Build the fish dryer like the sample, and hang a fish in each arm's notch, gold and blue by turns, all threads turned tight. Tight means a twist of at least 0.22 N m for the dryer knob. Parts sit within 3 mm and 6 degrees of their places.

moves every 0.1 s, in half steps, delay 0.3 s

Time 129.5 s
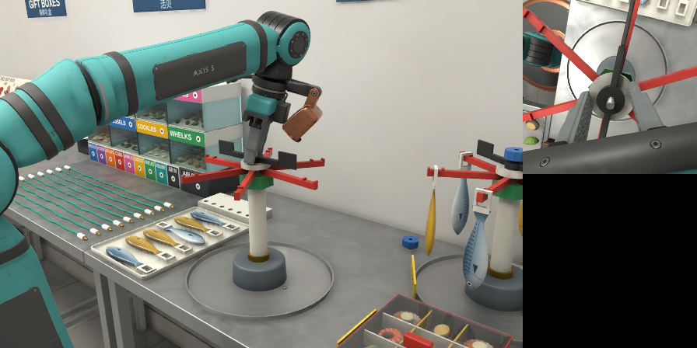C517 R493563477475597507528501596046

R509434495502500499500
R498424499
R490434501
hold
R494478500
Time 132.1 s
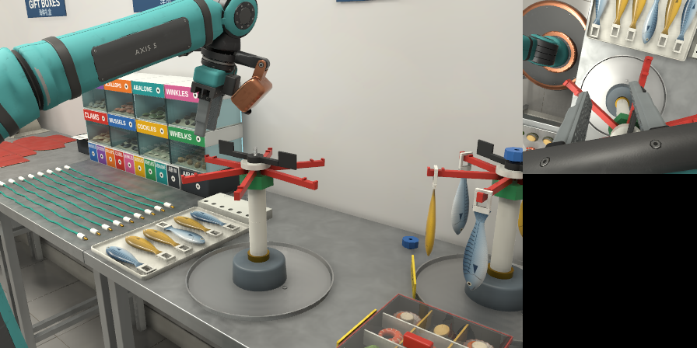C517 R468550485475596508528500596046

B474567500
B473570500
B473571500
B472572500
B472572500
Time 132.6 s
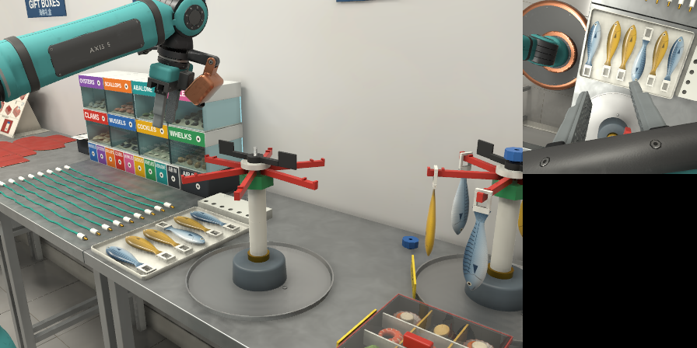C517 R442550508475597508528500596046

B472572500
B473571500
B473569500
B474566500
B476563500
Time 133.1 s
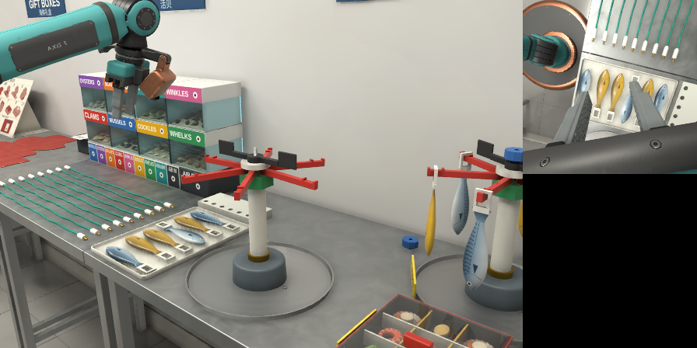C517 R413550535475597507528500596046

B478559500
B479554500
B481549500
B483544500
B485538500
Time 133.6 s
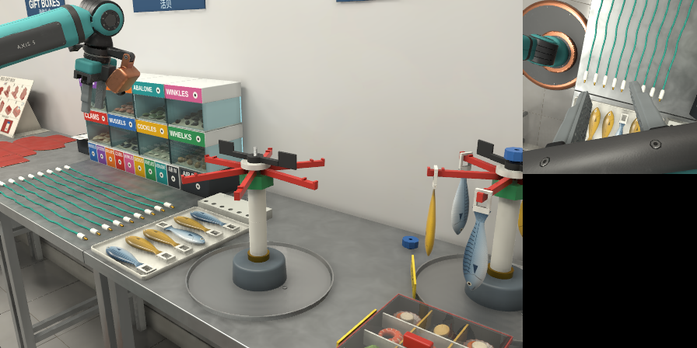C517 R388550558475597507528500596046

B488531500
B490525500
B493518500
B496511500
hold
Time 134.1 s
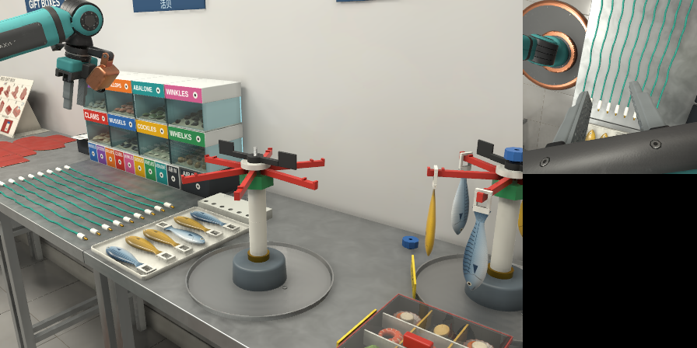C517 R372550573475597507528500596046

hold
hold
hold
hold
hold
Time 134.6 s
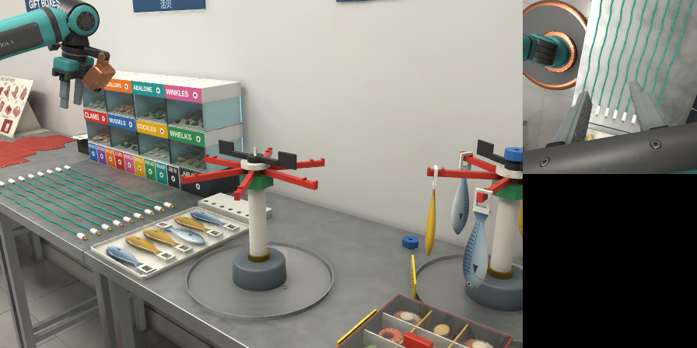C517 R369550575475597507528500596046

R524506491499502496508
R557516481497502490500
R601530468496504485500
R637540457494506479500
R660546448493506475500
R673550442492508473500
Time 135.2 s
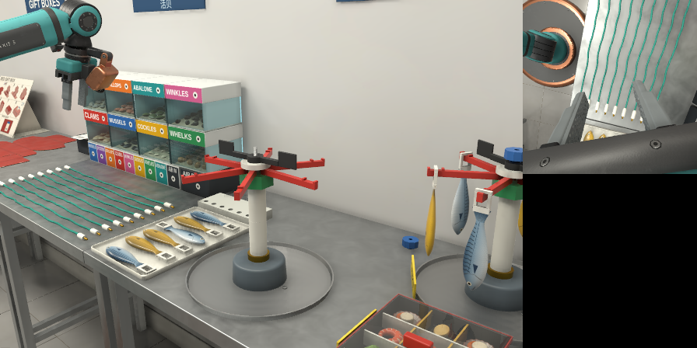C517 R374551574477597507529500596054

R678552441491506471500
R680552440491508472500
R680552440488506472500
R681550441488508470500
R681550441487508471500
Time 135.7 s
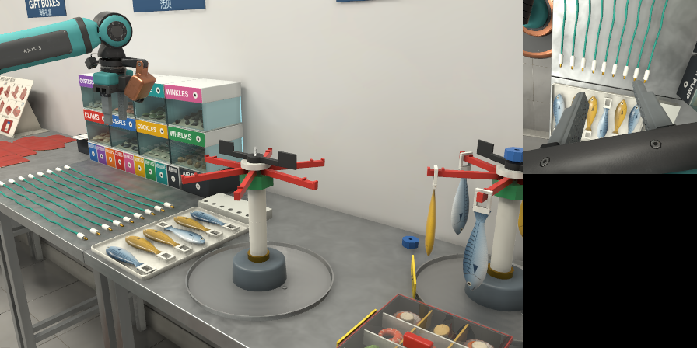C517 R405561564493600503533499595054

R681550441489508470500
R681550441489506472500
R681550441489506472500
R681550441488506470500
R681550442488508470500
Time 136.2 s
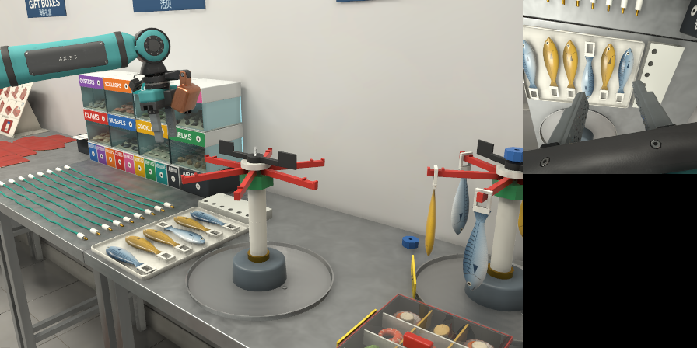C517 R440571553510599496538500593054

R679550441487508471500
R680548443487508471500
R680548442488508473500
R681548442487506473500
R681548442487506473500
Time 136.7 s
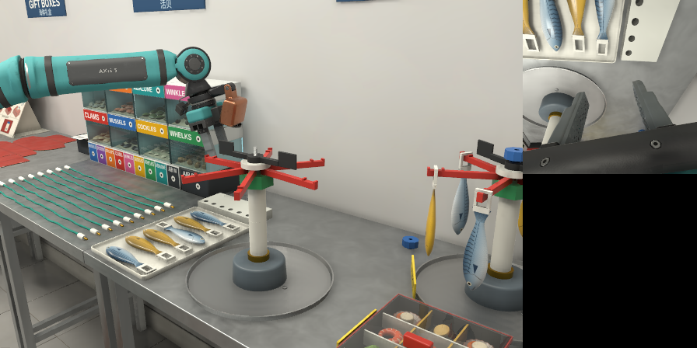C517 R475581542527595487542500591054

R679548443486506471500
R679546442486508471500
R678546443485508471500
R680546442485508472500
R678546443485508472500
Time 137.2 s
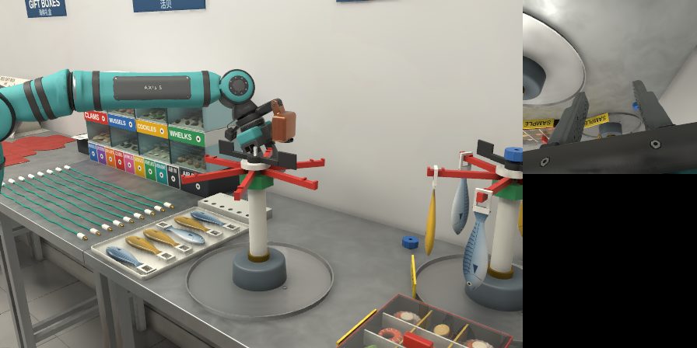C517 R510591531542588478546500589054

R679546444484506472500
R677544443485506474500
R677544443485506474500
R676544445485508474500
R672546445485508474500
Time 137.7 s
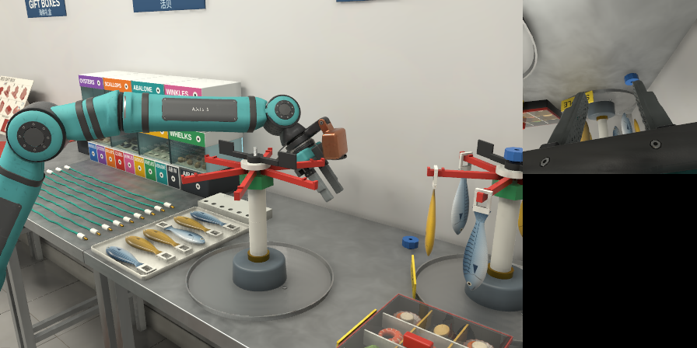C517 R544601520555577468551500586054

R662546450486506473500
R623550462489504479500
R579550475
R537536488
R514518496
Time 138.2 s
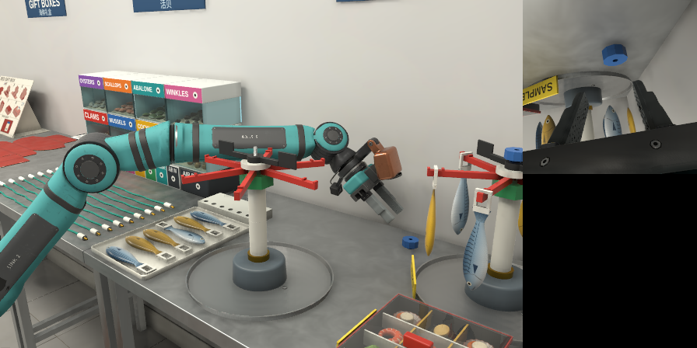C517 R578610509564565458555500584054

R503506501
R499500503499500498500
hold
hold
R498516501
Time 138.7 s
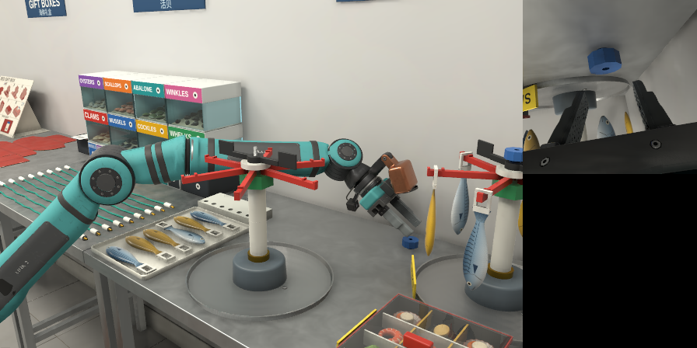C517 R585617507566561456555500583054

R498534501
R498548501
R498548501
R498532501
hold
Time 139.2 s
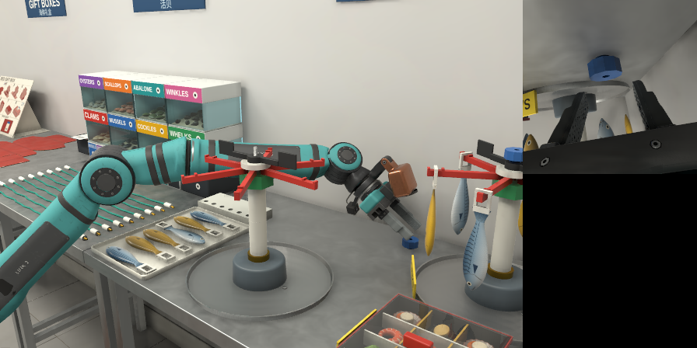C517 R585620507567560456555500583054

hold
R497498499500500500460
R497496499500500500460
R497496499500500500460
hold
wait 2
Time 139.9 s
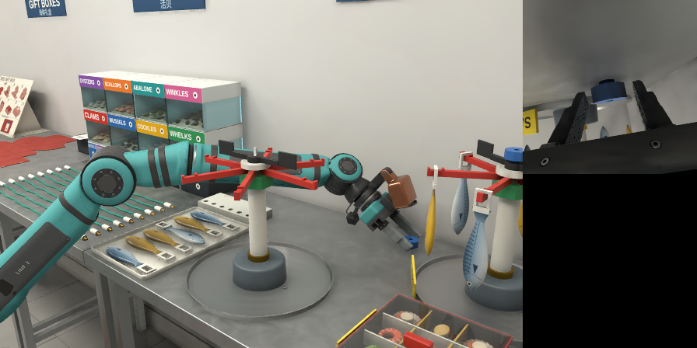C517 R586626507566560456555500583054

R497496502499500498463
hold
hold
R498496501500500500500
hold
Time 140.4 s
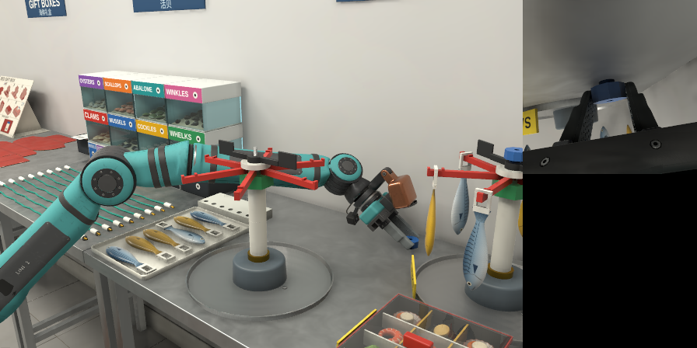C517 R586626507567560456555500583036

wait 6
R497494502
hold
hold
R493468504
R484440508501498502500
R456404524502494503500
R427384541503488505500
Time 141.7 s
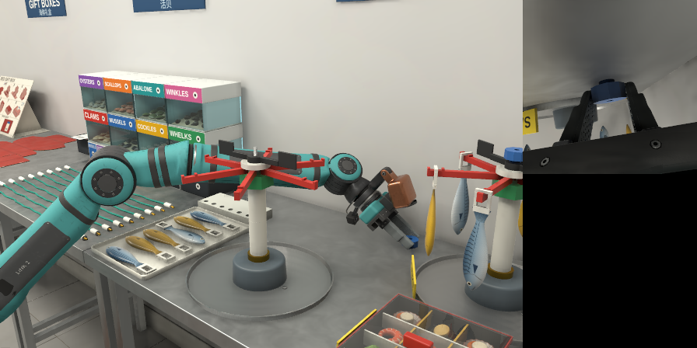C517 R586626507567560456555500583036

R399376558504482507500
R383372566505480508500
R377374566506474510500
R373372559506470510500
R369370543505460511500
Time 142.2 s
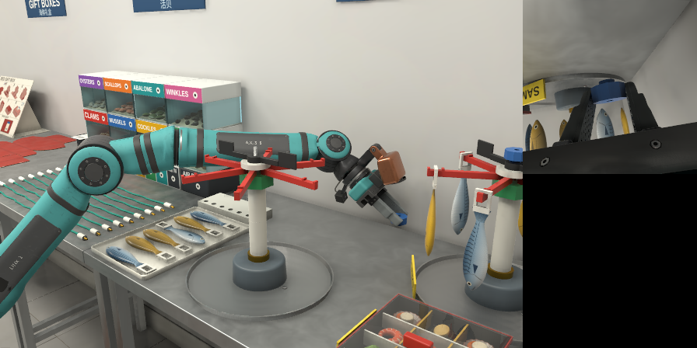C517 R577610512567562460551500586036

R366368525505450511500
R366372500504436509500
R369376478503424510500
R377386457502418508500
R386394445501416506500
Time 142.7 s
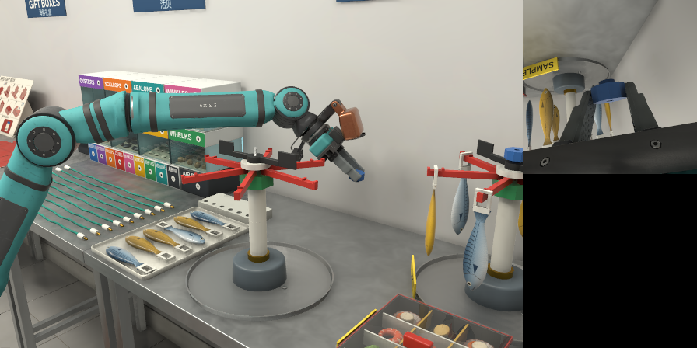C517 R553586522570568477531500595036

R391400436500412504500
R388400428500408504500
R386402419502404502500
R382406412503400499500
R385420402507398495500
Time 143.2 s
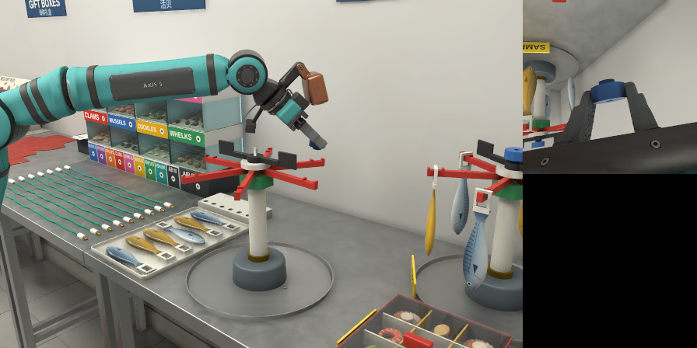C517 R530564515568572514480500598036

R389438392514398490500
R400462384522402487500
R410484379528408486500
R430508400527426487500
R452532428521448492500
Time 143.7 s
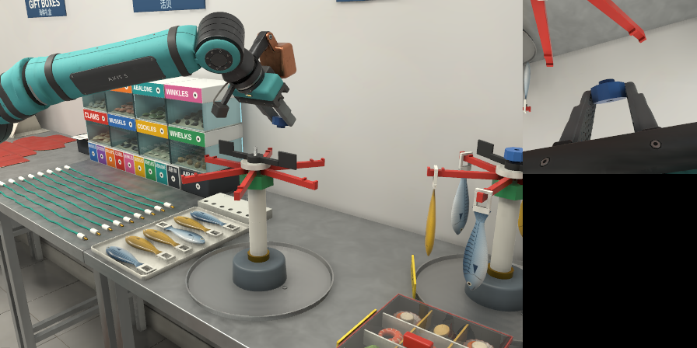C517 R508548498547571553425500566036

R472536459
R486526481506486500500
hold
hold
hold
